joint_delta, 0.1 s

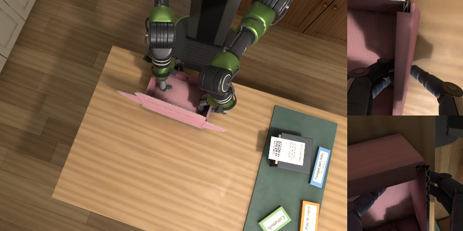R joints -20 -3 105 -4 -70 -145, 459 -44 27, -13 27 -95, -97 14 17, 62, tips 0 -39 145, 12 40 147, -12 41 147. L joints -16 11 91 -29 -102 -79, 536 115 33, 10 -21 -97, 4 98 -21, 11, tips 0 15 144, 12 -13 144, -12 -13 145. Torso joints 731. Base. Camera 767 58 933, -18 -6 -98, -31 95 0

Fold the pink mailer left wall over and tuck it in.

R504505482508496497509t500491501i500500500m500500500 L499502500500497500490t500479490i500511495m500516493 B500500500
